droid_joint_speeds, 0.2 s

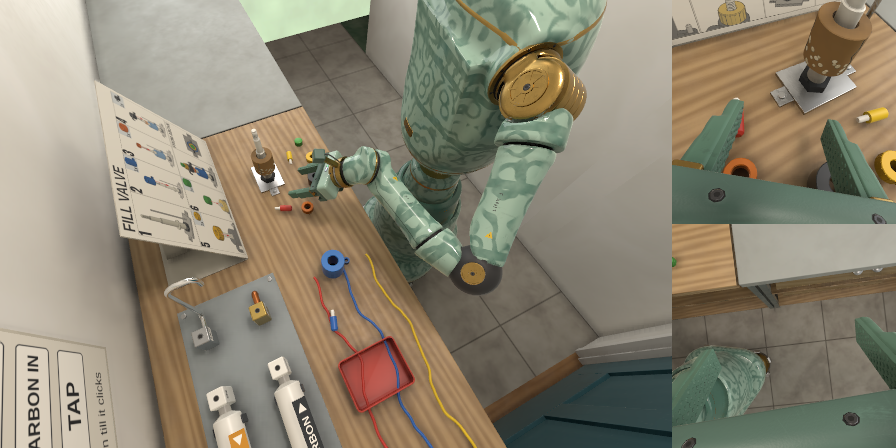R joints -25 74 72 142 -125 127 -22, 305 -378 294, 42 10 -90, 30 -95 4, 110. L joints 41 47 -62 127 29 -66 -111, 481 114 78, 73 -38 -56, -46 -89 0, 64. Torso joints 343. Base. Camera 497 585 725, -11 -46 -88, -97 22 1

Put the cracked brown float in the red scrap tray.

[0.00, 0.00, 0.00, 0.00, 0.00, 0.00, 0.00, 0.00, 0.58, -0.37, -0.10, -0.32, 0.63, -0.05, -0.39, 0.35, 0.000, 0.000, 0.000, 0.00]
